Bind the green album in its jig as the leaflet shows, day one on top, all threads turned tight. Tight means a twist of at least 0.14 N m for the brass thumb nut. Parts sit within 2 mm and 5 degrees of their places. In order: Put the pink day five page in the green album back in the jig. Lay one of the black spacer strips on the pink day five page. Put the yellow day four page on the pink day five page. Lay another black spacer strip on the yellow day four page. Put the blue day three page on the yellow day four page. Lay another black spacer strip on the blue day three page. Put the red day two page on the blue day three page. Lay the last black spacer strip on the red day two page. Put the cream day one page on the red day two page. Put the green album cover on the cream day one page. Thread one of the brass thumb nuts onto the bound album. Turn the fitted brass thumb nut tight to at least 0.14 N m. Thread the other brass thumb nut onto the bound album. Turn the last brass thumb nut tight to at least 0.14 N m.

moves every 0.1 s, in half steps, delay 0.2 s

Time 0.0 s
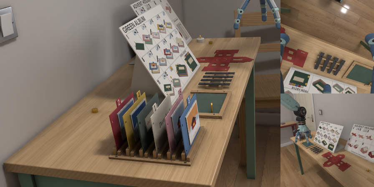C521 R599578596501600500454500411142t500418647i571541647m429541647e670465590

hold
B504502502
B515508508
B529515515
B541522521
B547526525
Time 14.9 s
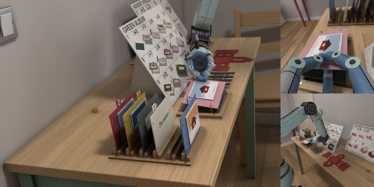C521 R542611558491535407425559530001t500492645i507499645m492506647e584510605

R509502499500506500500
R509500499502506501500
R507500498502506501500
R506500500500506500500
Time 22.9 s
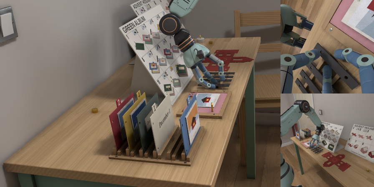C521 R555619574554582480423558528031t500476647i520512647m480512647e582506586

Rt500505498i494496497m506497497
R501500503t500508497i490494495m510494495
R501500503t500509497i488493495m512493495
hold
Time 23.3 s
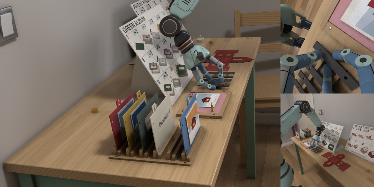C521 R555621574554582480423558528023t500481646i517510645m483509646e582507586

hold
hold
hold
R500488496
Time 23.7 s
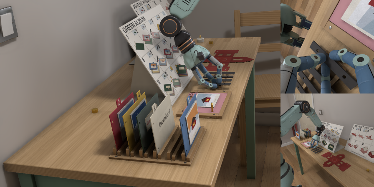C521 R555621575554582480423558528012t500489643i515505645m485504645e582507587

R496474488
R487464472
R477460453
R466464433
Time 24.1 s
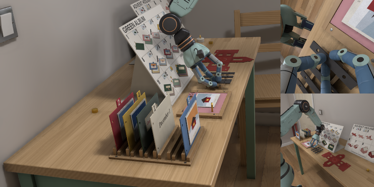C521 R555618573554582480423558528012t500489643i515505645m485504645e583505586

R456476419
R448488413
R445498415500502500500
R450504419
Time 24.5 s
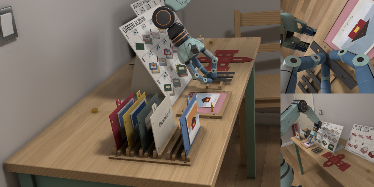C521 R548611560554582480423558528012t500489643i515505645m485504645e582506579

R459508424
R470510439
R480510456
R492506477
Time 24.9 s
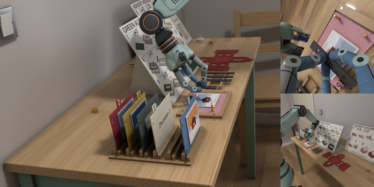C521 R537611542554582481424558529012t500489643i515505645m485504645e577517569

hold
hold
hold
R502504477499498502500
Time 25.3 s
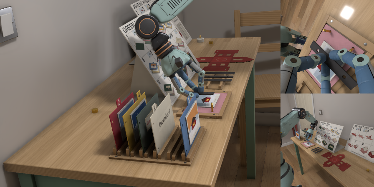C521 R535612536554582480424558529012t500489643i515505645m485504645e576521566

R505508455
R505510453499496502500
R505508464
R503506475
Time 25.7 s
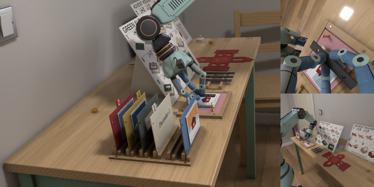C521 R535613533554582480423557528012t500489643i515505645m485504645e576522564

R501506485
R502506494
R502504501
R501504503
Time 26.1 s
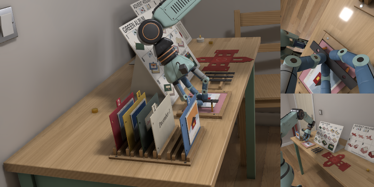C521 R536615526554582481422557527012t500489643i515505645m485504645e576523560

R499506502
R500508500500498500500
R500510500
R500514500
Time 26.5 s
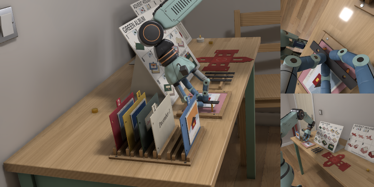C521 R536616526554582481422557527012t500489643i515505645m485504645e576524561

R500516500
R500516500
R500512500
R500506500
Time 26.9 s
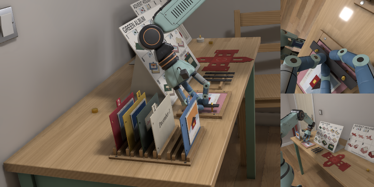C521 R536619526554582481422557526012t500489643i515505645m485504645e576525560

R500502500
hold
hold
Ri491498496
Rt500497501i495501498m506501498
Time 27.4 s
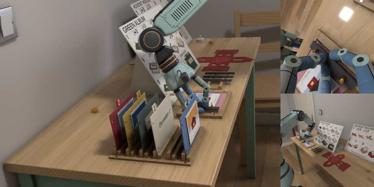C521 R536621526554582481422557526012t500489643i515505645m485504645e575527560

Rt500490503i502505501m498505501
Rt500486504i507508502m493508502
Rt500488503i508508502m492508502
Ri508509502m492508501
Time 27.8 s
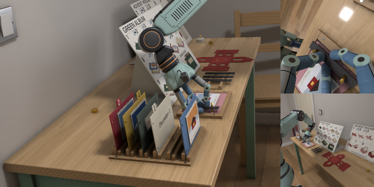C521 R536620526554582481422557526018t500483645i516506645m484507645e575527560

Rt500495501i508509503m493508502
Rt500494501i507509503m493508502
Ri507510503
Rt500494501i507510503m494507502
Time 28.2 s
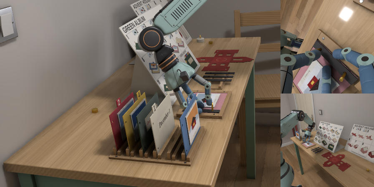C521 R536620526554582481422557526029t500477646i520509645m479510645e575526560

R503504499t500493502i507510503m494507502
Rt500493502i507511503m495507502
Rt500492502i507511503m495507502
Rm496507503
R503504499t500492503i507510504
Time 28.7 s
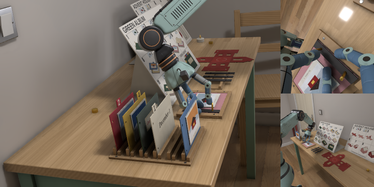C521 R536619526553582481422557526034t500476645i522511645m477513646e575526560

Rt500492503i506510504
Rt500492503
R503506499t500492503m497505502
R503502499m497504502
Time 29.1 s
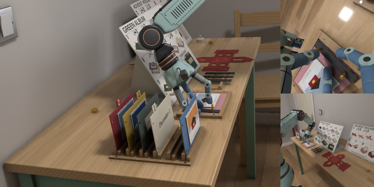C521 R536619526553582481422557526037t500475646i523513647m476514647e575526560

R503494497t500491502
R503484497t500501501i497501501m504498500
R501474498498500506500t500505500i494495499m506495499
R494468498493498512500t500508499i492491498m508493498
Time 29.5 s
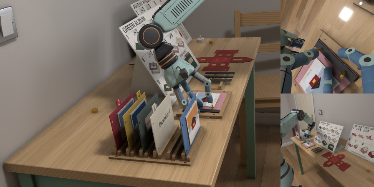C521 R536618526553582481422557526041t500474647i525517648m475516648e576525560

R488470498487494523500t500508499i492493498m507494499
R482476495481492533500t500502499i497497498m502498499
R479482494476490540500t500510496i488493494m511493494
R477486493473490543500t500503500i498498500m502499500
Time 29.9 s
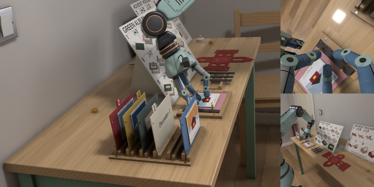C521 R534612525543587477414548520024t500480647i517510647m483510647e579516562

R475488493473490543500t500508497i491494496m510494495
R475490493474490546500t500513494i484490490m517490490
R477490493474488546500t500502499i497498499m503499499
R477490493472488545500t500493504i508505505m492505505
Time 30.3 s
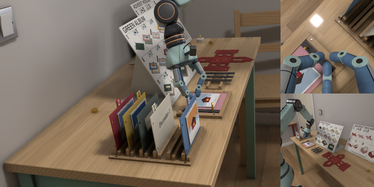C521 R528609523517590461402520506007t500487644i510505644m491505643e585503567

R474490494472490545500
R475490493472490545500
R477492493475488544500
R477492493474488546500
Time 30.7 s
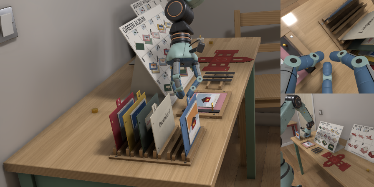C521 R523607521494583445400491498012t500485646i512507646m488507646e589496572

R475492493472490545500
R472492494471490547500
R472492494473488548500
R472492494474490546500
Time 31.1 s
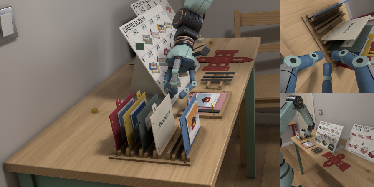C521 R516604519472562427411455495017t500483647i514508647m486508647e589497575

R469494492473490543500
R467496492476492540500
R466500489482494530500
R461502489489496517500
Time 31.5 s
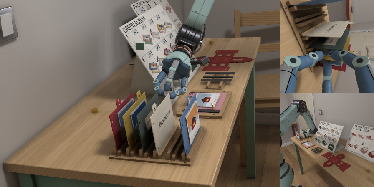C521 R509602517462536415431428501017t500483647i515508647m486508647e582506578

R463504490
R469506492
R482504495
R494502498
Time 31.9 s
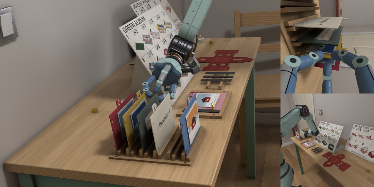C521 R501602515460526412439421504017t500483647i515508647m486508647e577515578

hold
hold
R497504497
R496506494
R495508490
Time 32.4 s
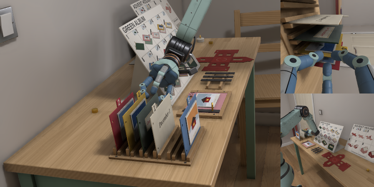C521 R500603514460526412439421504017t500483647i515508647m486508647e577517577

R492510486
R492510482
R493508480
R493506480
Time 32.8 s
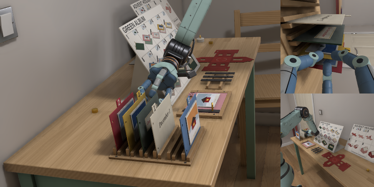C521 R499604512460526412439421504017t500483647i515508647m486508647e576519576

R493508480
R495508481
R494506483
hold
